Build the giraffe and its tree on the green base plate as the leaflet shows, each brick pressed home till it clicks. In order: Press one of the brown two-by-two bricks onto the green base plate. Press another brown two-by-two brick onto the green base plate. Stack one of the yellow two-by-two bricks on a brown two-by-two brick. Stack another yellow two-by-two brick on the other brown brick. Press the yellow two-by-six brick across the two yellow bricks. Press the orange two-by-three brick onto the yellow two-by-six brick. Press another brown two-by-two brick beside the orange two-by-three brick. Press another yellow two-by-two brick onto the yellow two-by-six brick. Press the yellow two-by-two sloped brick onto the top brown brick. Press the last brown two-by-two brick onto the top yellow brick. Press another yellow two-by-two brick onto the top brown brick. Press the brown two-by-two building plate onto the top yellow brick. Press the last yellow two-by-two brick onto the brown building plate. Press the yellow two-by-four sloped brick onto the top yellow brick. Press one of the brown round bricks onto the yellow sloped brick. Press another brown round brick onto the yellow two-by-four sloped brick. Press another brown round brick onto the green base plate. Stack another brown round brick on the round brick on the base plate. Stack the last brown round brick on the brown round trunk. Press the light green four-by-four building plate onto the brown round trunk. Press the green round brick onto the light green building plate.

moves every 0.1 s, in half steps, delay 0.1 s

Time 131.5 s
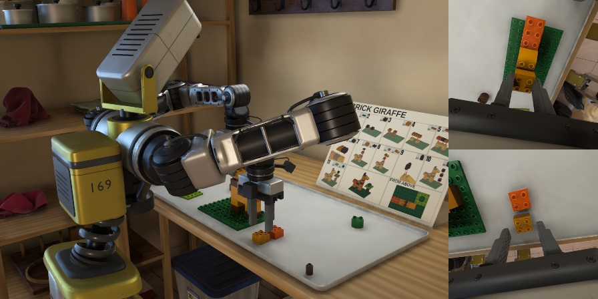C516 R518630520500600500565500424045e547549460 L506610566500600500419500441030e460563621

L500508500
L500514500
L500518500
L500518500
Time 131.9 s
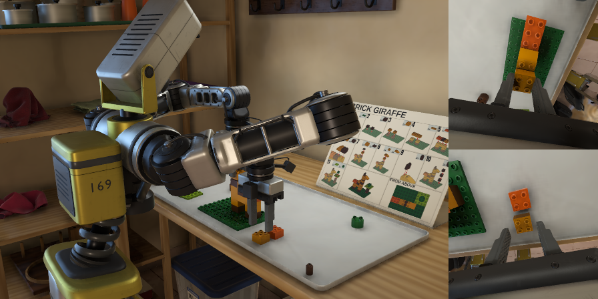C516 R518630520500600500565500424045e547549460 L506611566500600500419500441030e460564622

L500514500
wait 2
L500508500
L500502500500500500512
hold
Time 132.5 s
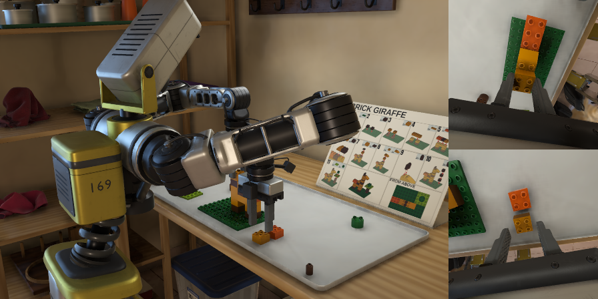C516 R518630520500600500565500424045e547549460 L506612566500600500419500441042e460564622

hold
hold
L500494502
L503474504
L508456513500498500500
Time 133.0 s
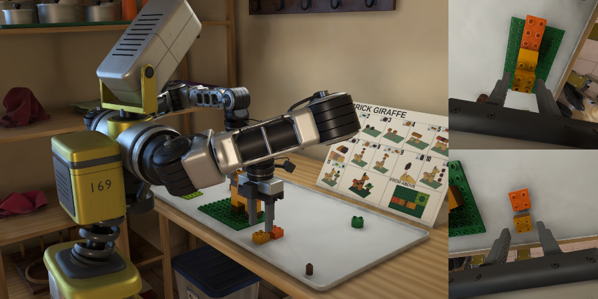C516 R518630520500600500565500424045e547549460 L506611567500600500419500441042e460563622

L524462541500486500500
L541478575500474500500
L549500590500468500500
L551516592500468500500
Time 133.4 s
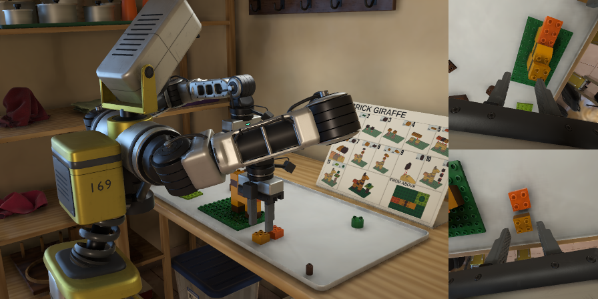C516 R518630520500600500565500424045e547549460 L512604578500600500428500431042e457561623

L551528592500468500500
L551534590502468500497
L551540588502466500500
L550544586502466500500
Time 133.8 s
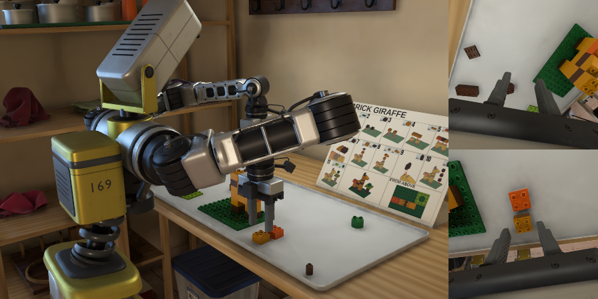C516 R518630520500600500565500424045e547549460 L524610598499600500447499415039e458565623

L548548586502468500500
L548550582502468498500
L543552573502468498500
L535552562502468498500
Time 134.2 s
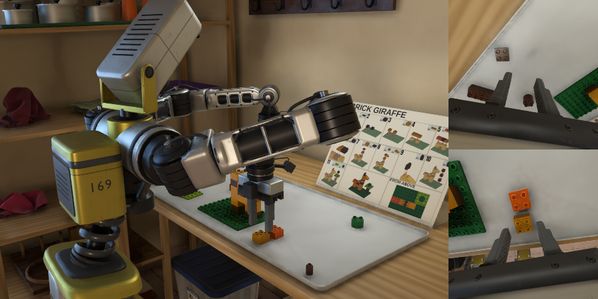C516 R518630520500600500565500424045e547549460 L534620616499600500470499405039e463570619

L524548539502472500500
L513540518502480500500
L507524505502490498500
L502508500
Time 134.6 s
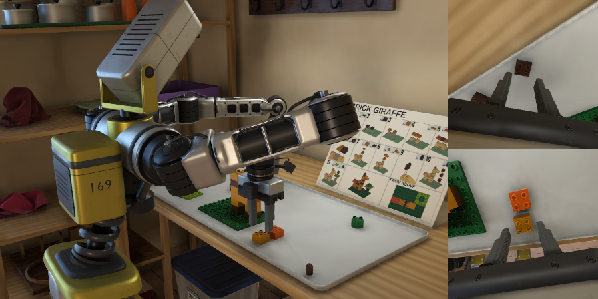C516 R518630520500600500565500424045e547549460 L538630624499600500488500401039e467574616

hold
L500502500500500500500
hold
hold
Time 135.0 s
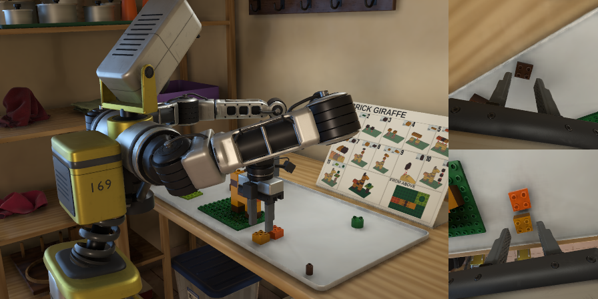C516 R518630520500600500565500424045e547549460 L538630624500600500488500401039e467574617

L502520500
L502538500
L500538500
L500524500
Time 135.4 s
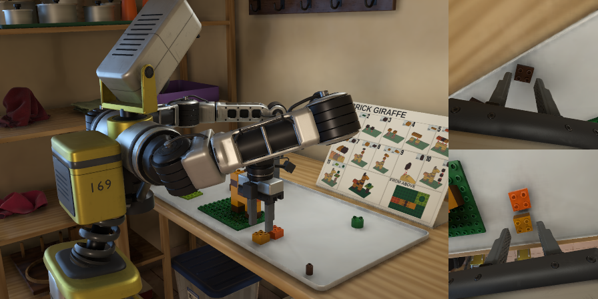C516 R518630520500600500565500424045e547549460 L539635624500600500488500401039e467577616

L500516500
L500510500500500500461
hold
L500502500
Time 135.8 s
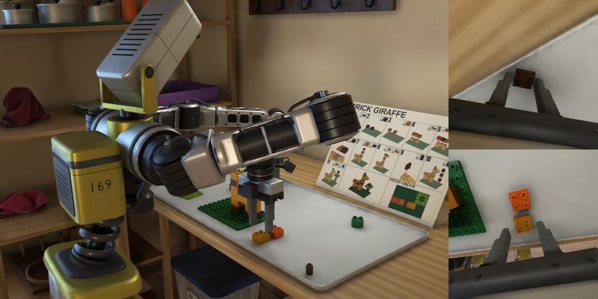C516 R518630520500600500565500424045e547549460 L539638624500600500488500401030e467578616

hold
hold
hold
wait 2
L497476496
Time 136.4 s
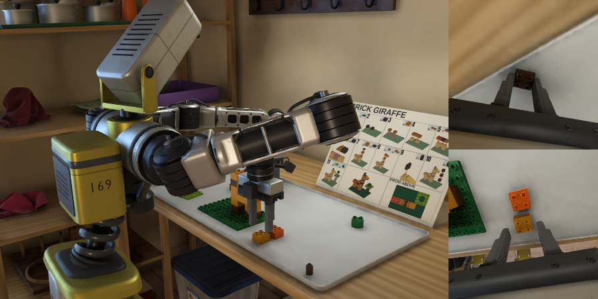C516 R518630520500600500565500424045e547549460 L539639624500600500488500401031e467578616

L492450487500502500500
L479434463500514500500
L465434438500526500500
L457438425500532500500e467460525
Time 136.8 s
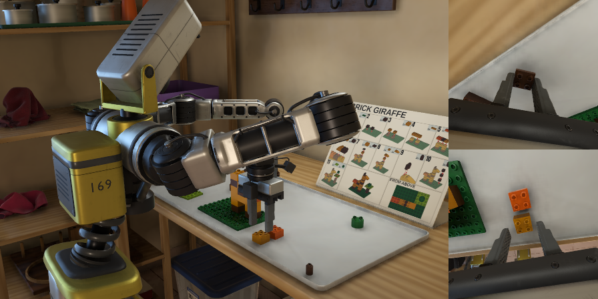C516 R518630520500600500565500424045e547549460 L534626616501600501478501402032e462572621

L452442418498532502500e472464518
L450448414498532502500
L452450414498534502500
L452454414498534502500
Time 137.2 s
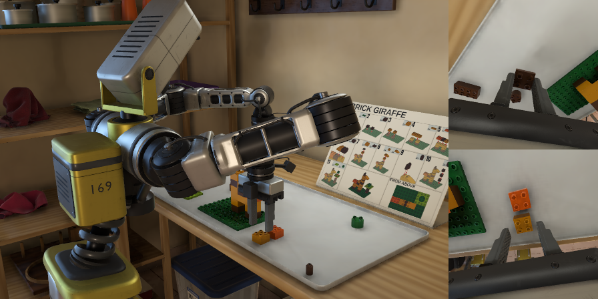C516 R518630520500600500565500424045e547549459 L522613596500600500452501412031e457565624

L451456412498532502500
L449460410500532500500
L449462410500534500500
L452472416498534502500
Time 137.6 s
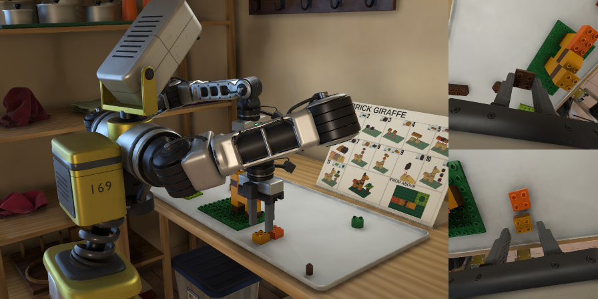C516 R518630520500600500565500424045e547550459 L512605579501600501434501425031e456561623

L457484425498532502500
L470504448498528500500
L484520470500520500500
L494518487500512502500
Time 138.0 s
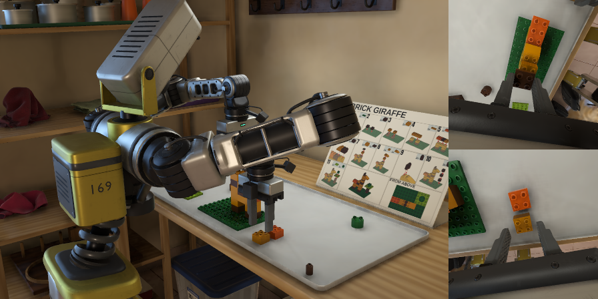C516 R518630520500600500565500424045e547549459 L505606567500600500420500440031e459560621

hold
L500500502498500500500
L500500502
R500502500
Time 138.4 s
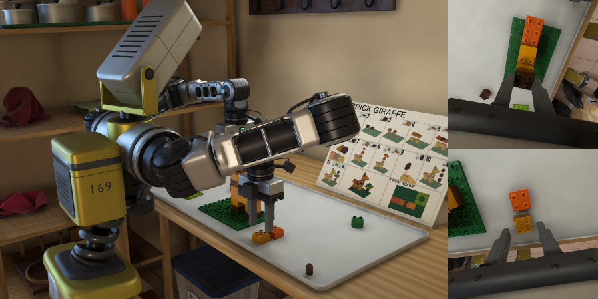C516 R518630520500600500565500424045e547549459 L505606567500600500419500441031e459561621

R500514500502502500500 L500502500503500495500
R500528500 L502504500505498493500
R500530500 L502504500
R500524500 L500504500
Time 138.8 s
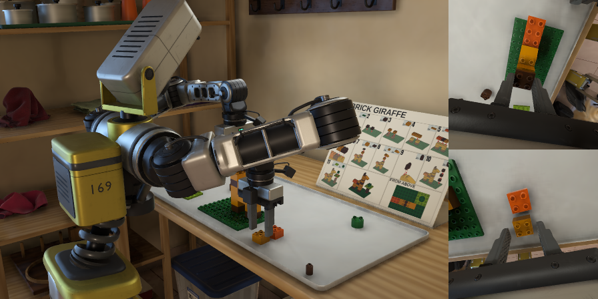C516 R518635520500600500565500424045e548552460 L506607567503600502420503440031e459561621

R500516500 L500506500
R500508500500500500460 L500510500
R502504500500500500460 L500516500
R502504500500500500463 L500522500
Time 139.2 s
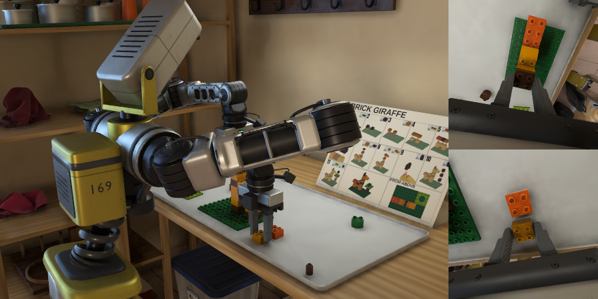C516 R518637520500600500565500424030e548553461 L506608567503600502420504440031e459562622

L500522500500500500500
hold
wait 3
L500510500
L500502500500500500511
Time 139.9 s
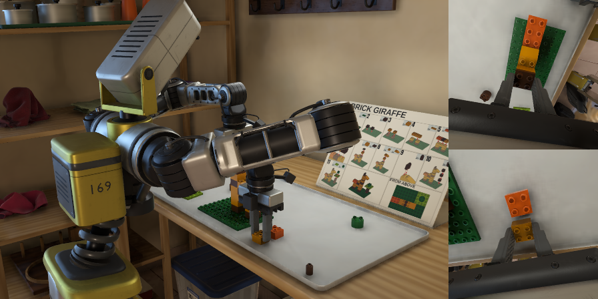C516 R518637520500600500565500424030e548553461 L506609567504600502420504440031e459562622

hold
L500500500
hold
R500498500 L500496502
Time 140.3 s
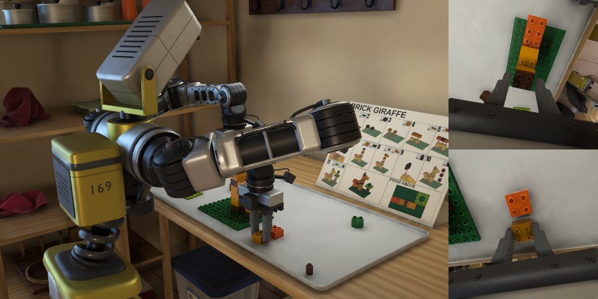C516 R518637520500600500565500424030e548553461 L505609567504600502420504440042e459562622

R500478502e496482501 L497484508497500505500
R497454510 L491474521495500507500
R491434534500502500500 L479486551497500505500
R484426557 L469506581
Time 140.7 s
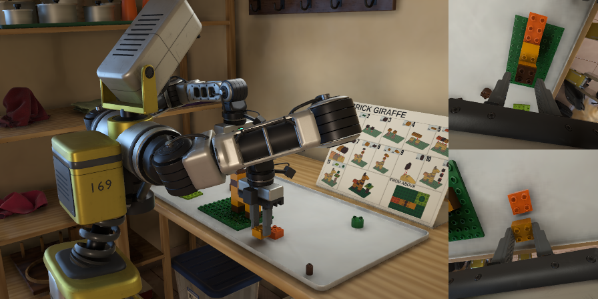C516 R518630522500600500564500424030e547548462 L504605570501600500420501440042e454561625

R480426572498502500500 L465516594
R476432576498504500500 L465520594500500500503
R477438580500504500500 L465522594
R477440584e474468572 L465524594
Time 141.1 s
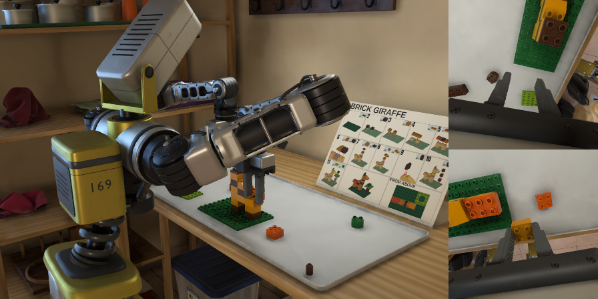C516 R513613540500600499562499422030e543540477 L496609593500600499420500440045e436566633

R476444586502502500500e468470573 L466526592
R476448586502504500500 L466526592
R475458582500504500500 L466526592
R478472574500504500500 L466528592
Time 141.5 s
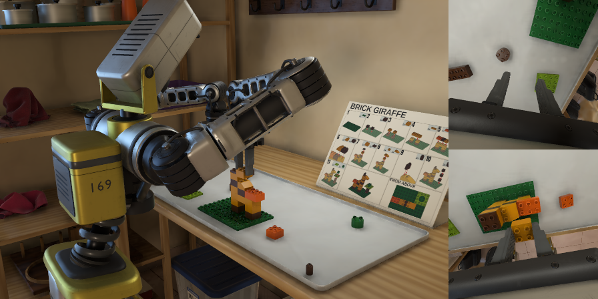C516 R508602557500600500561500421030e536535494 L489614611500600499420500440045e420570636

R487498550 L466528592
R494518527 L466528592e451502497
R499518510 L466528592
L466528590
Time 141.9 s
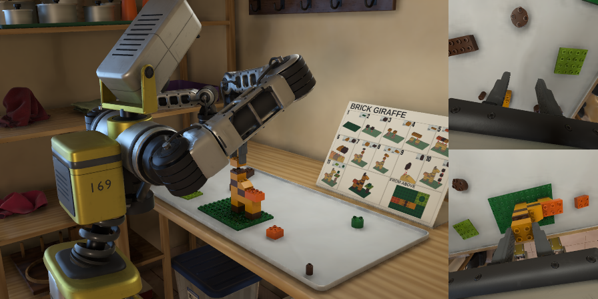C516 R506602566500600500560500420030e533537501 L482621632500600499420500440045e409571636

R500502500500502500500 L469530581
L474530570
L483530549
L490526528
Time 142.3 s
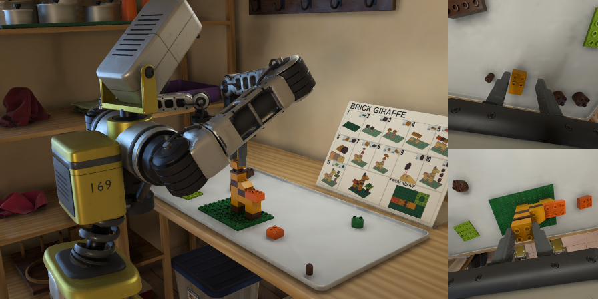C516 R506603567500600500559500419030e533537501 L476627648500600499420500440045e405573635

L495516511
hold
hold
hold
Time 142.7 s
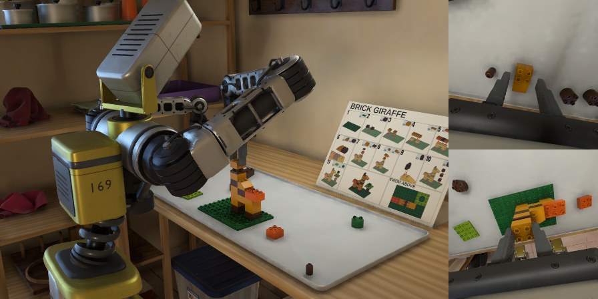C516 R506603566500600500559500419030e533537501 L475630651500600500420500440045e405574635

R500502500 L502514500
R500504498502498502500 L502528500
R500508498 L500532498500498500500
R500510500500500500500 L500524498
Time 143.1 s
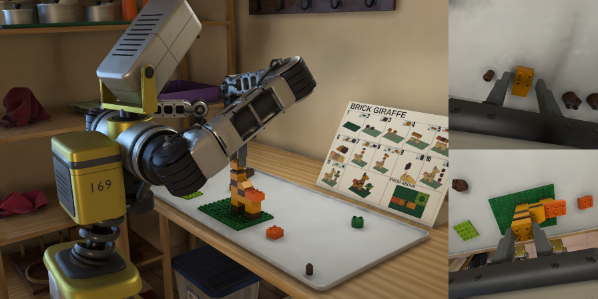C516 R506604566500600501560501420030e534537500 L475635650500600500420500440045e405575635

R500516500 L500516500
R500520500 L500510502500500500460
R500522500 L500506500500500500460
L502504500500500500467
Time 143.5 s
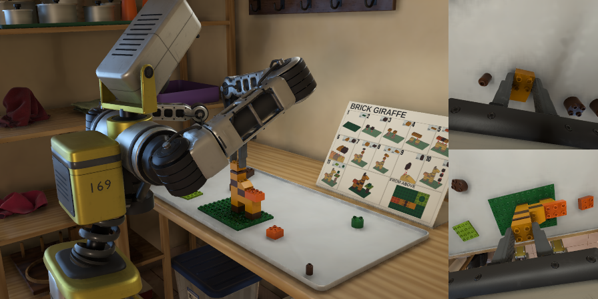C516 R506604566500600501559501420030e534537501 L475637650500600500420500439030e405576635

hold
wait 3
R500508500
R500496500
R500494502
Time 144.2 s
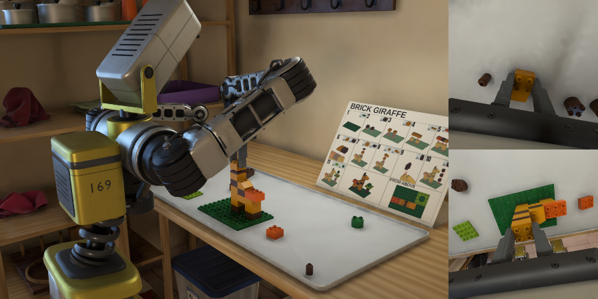C516 R506604566500600500560500420030e534537500 L475637650500600500420500439030e405576635

hold
hold
R500502500
R500506500
R500510500
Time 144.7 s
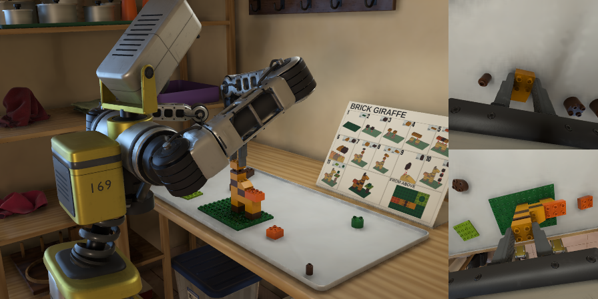C516 R506604566500600500560500420030e534537501 L475637650500600500420500439030e405576635

R500514500
R500518500
R500520500498500500500
hold
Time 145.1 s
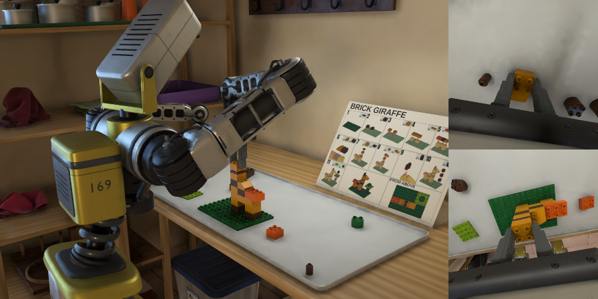C516 R506605566500600501560500420030e534538501 L475637650500600500420500439030e405576635

hold
R500508500
R500502500498500500512
hold
R500500500
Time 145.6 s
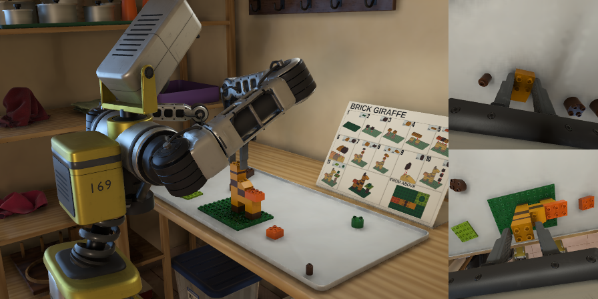C516 R506605566500600500560500420042e534538501 L475637650500600500420500439030e405576635

hold
R500496500 L500500500
R502478498 L503480495
R507460489 L506456485
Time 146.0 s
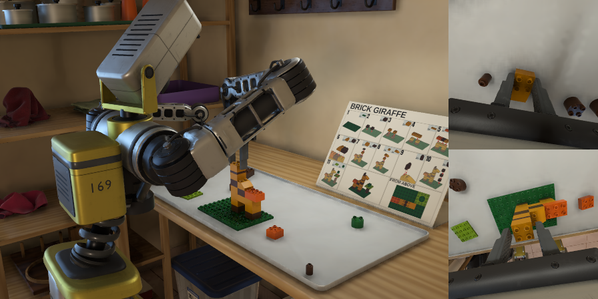C516 R506603566500600500560500420042e534537501 L475635650500600500420500439030e405576635

R518462457 L516442457
R532478425500500500497 L526440430
R540496410 L534444412
R540510410500500500497e527502405 L534450408e537480505
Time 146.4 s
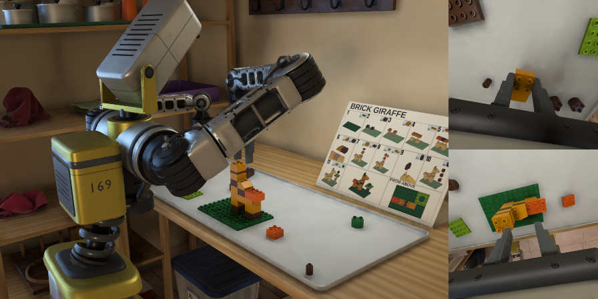C516 R512598552500600500559500420039e539535486 L481623636500600500420501439030e408573636

R538520410e523508406 L534456408
R538522410498500500497 L536456408500502500500
R538526412 L535458406
R538528412498500500497 L535460406
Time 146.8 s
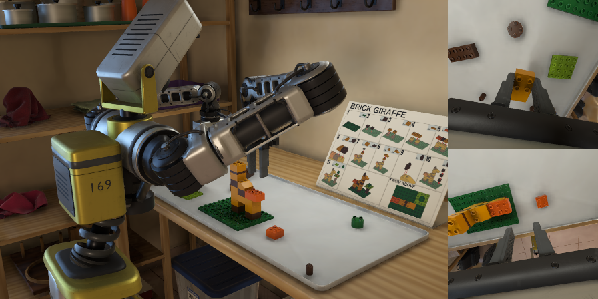C516 R520603533500600500559500420033e543538465 L488613616500600501420501440030e419568636

R538530412 L535462406
R538532412 L535462406
R536534414500500500500 L535464406
R536534414e478546402 L537464404
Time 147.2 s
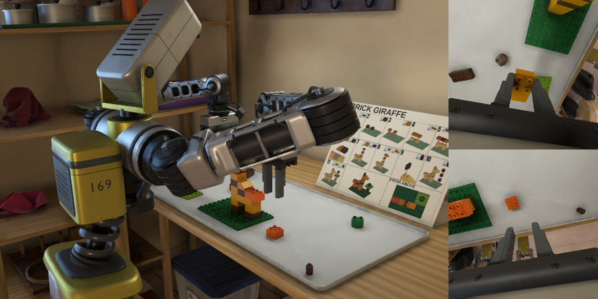C516 R528610513500600500559501420030e542548442 L495605595500600501420500440030e436564633

R536536414e468548405 L537466404
R536538414 L535468406e581466458
R537540416 L532472413498502500500e571468458
R535542418 L530478423e561474459
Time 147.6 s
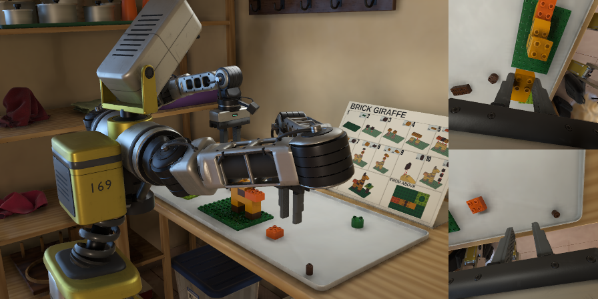C516 R536618494500600501560501420030e534560422 L503597575500600500420500441030e453557625

R530544427 L520496445
R526544438 L512510468
R517540461 L506510487
R509534481 L502504498
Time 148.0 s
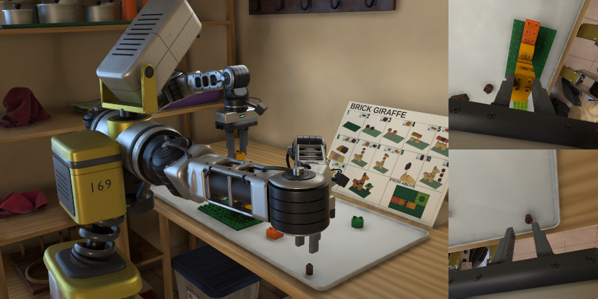C516 R541627481500600501560501420030e524570411 L506598566500600500419500441030e460556620

R505520493
hold
hold
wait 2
R500516500 L500504500
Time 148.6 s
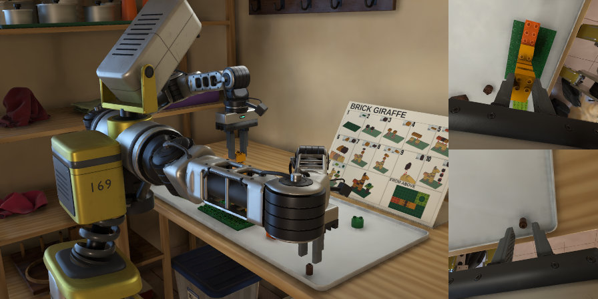C516 R542630480500600500560500420030e523571410 L506598566500600500419500441030e460556620

R500530500 L502506500
R500530500 L502508500
R500524500 L500510500
R500516500 L500514500
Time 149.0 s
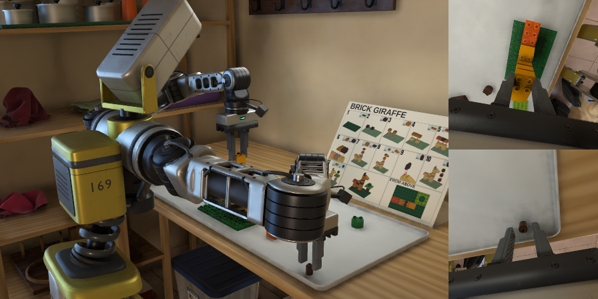C516 R542635480500600500560500420030e524571411 L506599566500600500419500441030e460557620

R500508500500500500470 L500518500
R500504500 L500518500500500500500
R500504500 L500514500
hold
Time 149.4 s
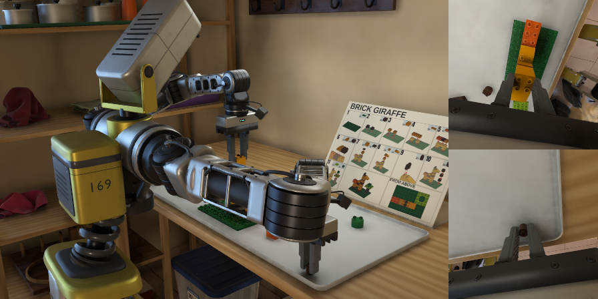C516 R542637480500600500559500420014e524571411 L506600566500600500419500441030e460557620

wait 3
L500508500
L500502500500500500512
hold
hold
